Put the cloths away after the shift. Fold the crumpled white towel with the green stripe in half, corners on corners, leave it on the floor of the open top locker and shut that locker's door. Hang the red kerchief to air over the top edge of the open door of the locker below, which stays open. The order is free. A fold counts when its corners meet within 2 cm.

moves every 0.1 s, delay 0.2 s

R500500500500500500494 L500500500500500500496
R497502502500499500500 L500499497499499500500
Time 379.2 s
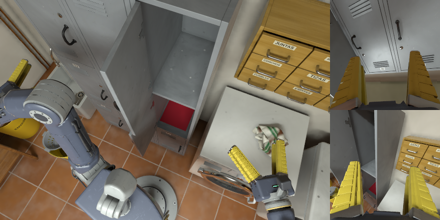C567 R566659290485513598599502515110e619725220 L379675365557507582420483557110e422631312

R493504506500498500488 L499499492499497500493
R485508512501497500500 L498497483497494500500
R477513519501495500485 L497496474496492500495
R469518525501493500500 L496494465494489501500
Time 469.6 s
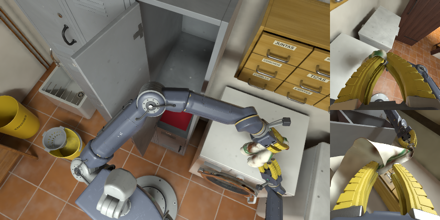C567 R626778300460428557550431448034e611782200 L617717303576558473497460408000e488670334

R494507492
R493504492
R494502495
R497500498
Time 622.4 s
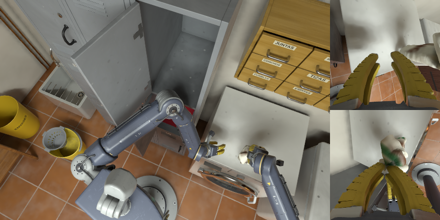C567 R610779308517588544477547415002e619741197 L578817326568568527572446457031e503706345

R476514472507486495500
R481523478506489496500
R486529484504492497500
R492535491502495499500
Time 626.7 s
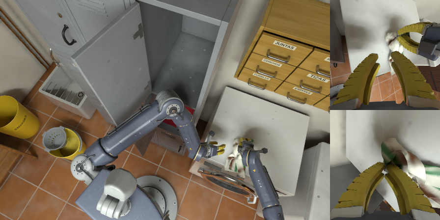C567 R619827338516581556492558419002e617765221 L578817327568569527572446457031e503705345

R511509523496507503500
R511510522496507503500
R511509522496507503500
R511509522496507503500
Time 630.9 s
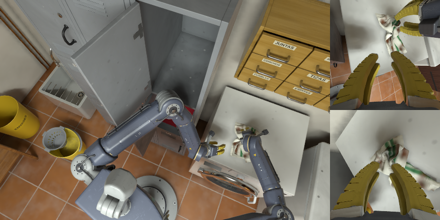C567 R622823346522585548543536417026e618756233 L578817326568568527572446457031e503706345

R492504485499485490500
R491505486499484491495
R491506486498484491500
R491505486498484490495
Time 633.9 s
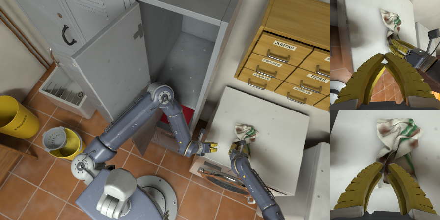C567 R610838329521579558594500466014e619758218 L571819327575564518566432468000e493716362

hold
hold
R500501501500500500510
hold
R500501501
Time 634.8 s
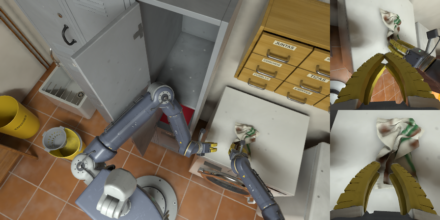C567 R610839329521579558594500466026e619759218 L571819327575564518566432468000e493716362

R500501502
R500502502
hold
R501501501
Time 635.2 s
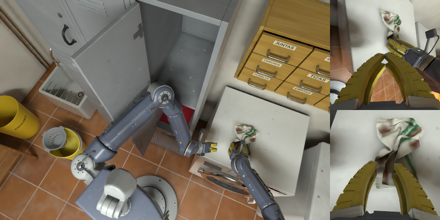C567 R610840330521579558594500466042e618759219 L571819327575564518566432468000e493716362

R501501501
hold
R500501501
R500502501
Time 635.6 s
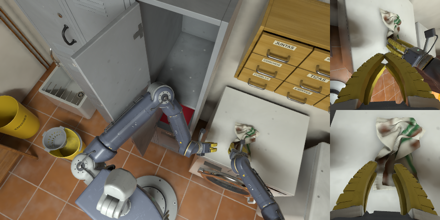C567 R611840330521579558594500466042e618759219 L571819327575564518566432468000e493716362

hold
hold
hold
R500501500500500501513
hold
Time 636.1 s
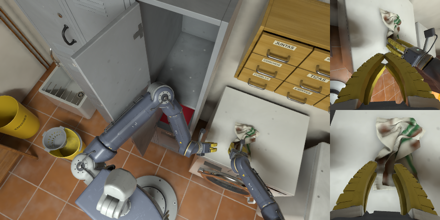C567 R611840330521579558594500466042e618759220 L571819327575564518566432468000e493716362

R500501500500500500500
hold
R500502500500500500514
hold
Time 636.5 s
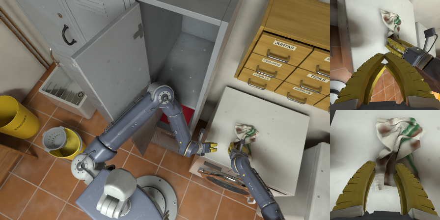C567 R611840330521579557594500466056e618759220 L571819327575564518566432468000e493716362

hold
hold
R500501500500500501514
hold
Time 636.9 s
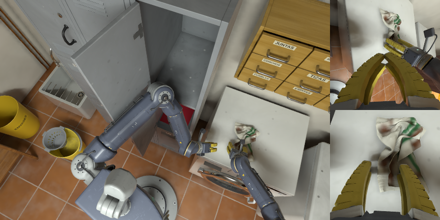C567 R611840330521579557594500466070e618759220 L571819327575564518566432468000e493716362

R501502501
hold
R500501500500500500514
hold
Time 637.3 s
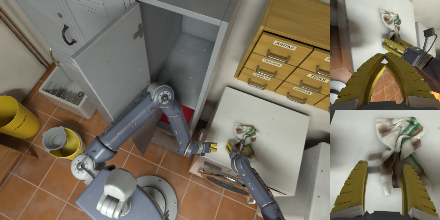C567 R611840331521579557594500466085e618759220 L571819327575564518566432468000e493716362

R500501500
hold
R500501501500500500510
hold
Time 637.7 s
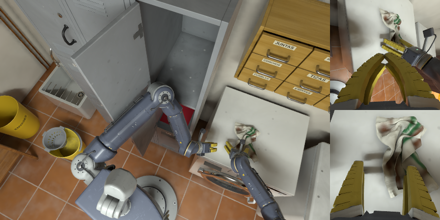C567 R611841330521579557594500466100e618760220 L571819327575564518566432468000e493716362

hold
R501500500
R501501500
R501501501
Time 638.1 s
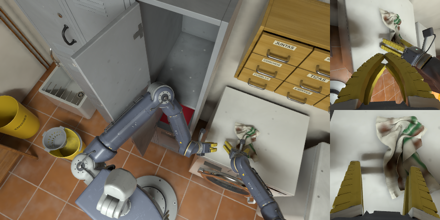C567 R611841331521579557594500466110e618760220 L571819327575564518566432468000e493716362

R500501501
hold
hold
R500495500
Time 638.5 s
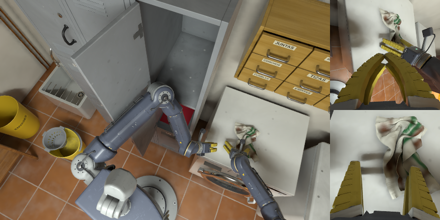C567 R611841331521579557594500466110e618760221 L571819327575564518566432468000e493716362

R500488500500500500478
R501481498
R501479496500500499460
R503483494500500498460
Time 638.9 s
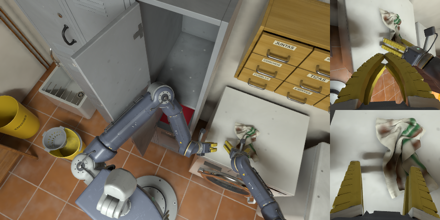C567 R611838331521579557594500466110e619758219 L571819327575564518566432468000e493716362

R503489493499500498460 L501500499500500501513
R504493491499500498460 L503497498501500501500
R503493491499500498460 L507493496503501502520
R503493492499500497460 L512487493504501504500
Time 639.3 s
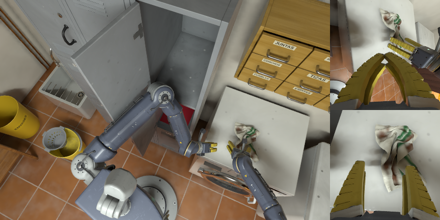C567 R612832328523579557594497465082e619754216 L572819327574565518567433468000e494715361

R504493492499500497460 L515484490505501505500
R504493491499500497460 L513485491505501504500
R504493491499500498465e501492494 L509490494504501503500
R503495494499500498500 L505495497
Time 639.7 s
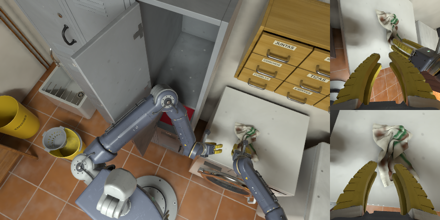C567 R613829325526579556594494466035e620753214 L576814325572567521569437464022e498707353

R502496495 L502499499500500501500
L500500500
hold
hold
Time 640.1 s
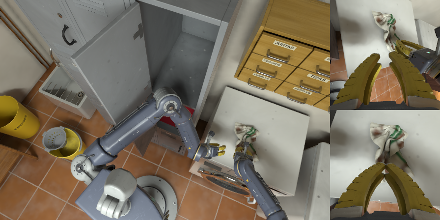C567 R615827322528579555593490466000e620751212 L578811323570568522571441461022e500703347

hold
R500503506500501500500
R500506513499502501500
R500510522498503502500
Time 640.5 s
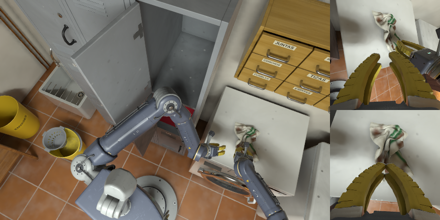C567 R615827323529579555593490465000e620751212 L578811323570568522571441461022e500703347

R501513527498504502500
R501514526499504502500
R502513522499503502500
R503512512499502501500e498504516
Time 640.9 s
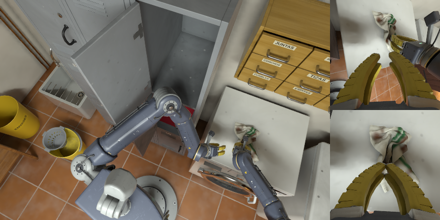C567 R615832333529581551592492461000e619754224 L578811323570568522571441461022e500703347

R505512504
R506511498
R506511497
R506508498
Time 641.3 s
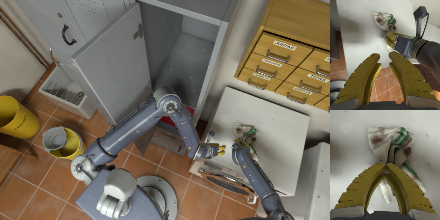C567 R617837335529582550591493459000e618756228 L578811323570568522571441461022e500703347

R504506498
R502504498
hold
hold
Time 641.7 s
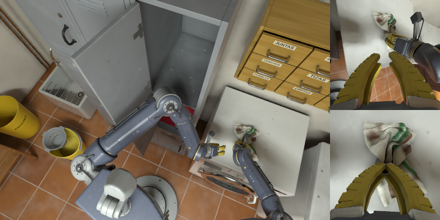C567 R619840335529582550591493459000e618758227 L578811323570568522571441461022e500703347

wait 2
R500500501
hold
R500501501
hold
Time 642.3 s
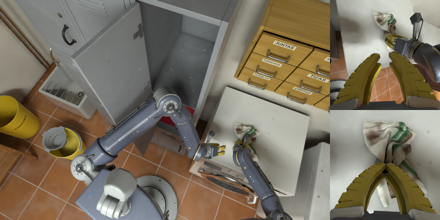C567 R619840335529582550591493459000e618758228 L578811323570568522571441461022e500703347

R500501500500500501517
hold
R501501500501500501533
hold
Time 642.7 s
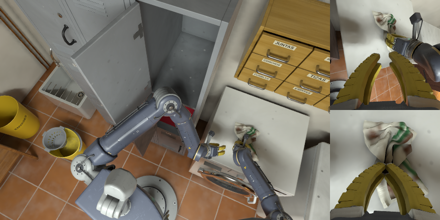C567 R619840335528582550591494459002e618758228 L578811323570568522571441461022e500703347

R500501500500501501535
R499501500500500501500
R500502501500500501524
hold
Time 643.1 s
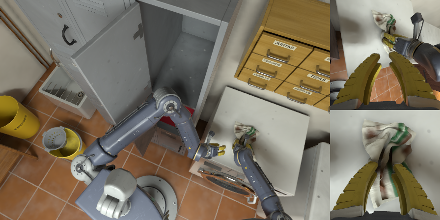C567 R619840335527582551591495459046e618758227 L578811323570568522571441461022e500703347

R499501500501500500520
R499501500501500500500
R500501500500500501521
hold
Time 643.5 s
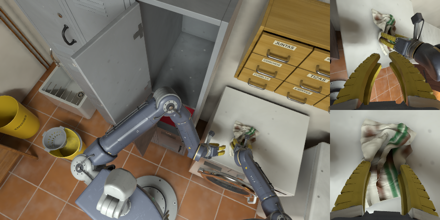C567 R619840335526582552591497459079e618759226 L578811323570568522571441461022e500703347

hold
hold
R500500500500500499515
hold
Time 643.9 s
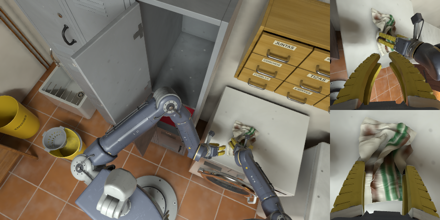C567 R619840335526582551591497459095e618758226 L578811323570568522571441461022e500703347

R500501501
R501502501
R501502501
hold
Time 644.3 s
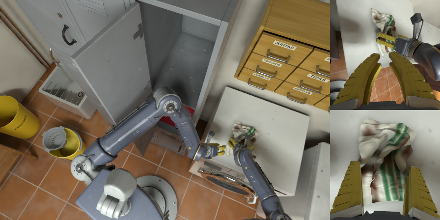C567 R619841335526582551591497459110e618759227 L578811323570568522571441461022e500703347

hold
R500494500
R499488500500500500478
R498481499
R497479497500500500460
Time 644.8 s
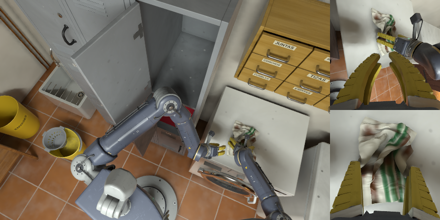C567 R619839335526582551591497459110e618758226 L578811323570568522571441461022e500703347

R496483495500500500460
R495489494500500500460
R494493493500500500460
R493494493500500500460
